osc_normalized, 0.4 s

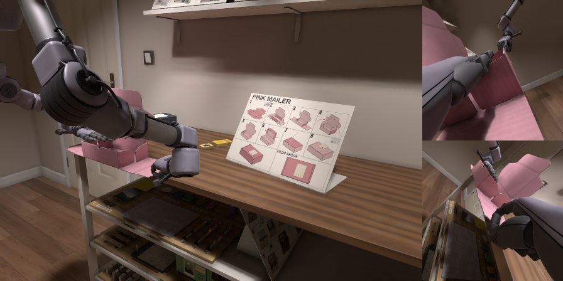R 328 -342 807, 34 30 -89, 32 86 41, 0, tips 33 78 94, 26 110 122, 5 41 64, -11 37 59, -27 36 54. L 390 102 804, -11 -55 -83, -12 84 -54, 30, tips 55 -104 75, 30 -144 97, 5 -153 103, -20 -144 97, -44 -123 85. Base. Camera -315 -928 1217, 81 51 -29, 54 -84 2

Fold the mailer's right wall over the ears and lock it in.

[0.067, 0.042, -0.274, -0.001, 0.015, 0.037, 1.00, 0.000, 0.000, 0.000, 0.000, 0.000, 0.000, 0.000, 0.000, 0.000, 0.000, 0.000, 0.000, 0.000, 0.000, 0.000, 0.016, 0.000, 0.012, -0.003, -0.070, -0.004, 0.37, -0.012, -0.004, -0.002, 0.000, 0.000, 0.000, 0.000, 0.000, 0.000, 0.000, 0.000, 0.000, 0.000, 0.000, 0.000, 0.000, 0.000, 0.000]
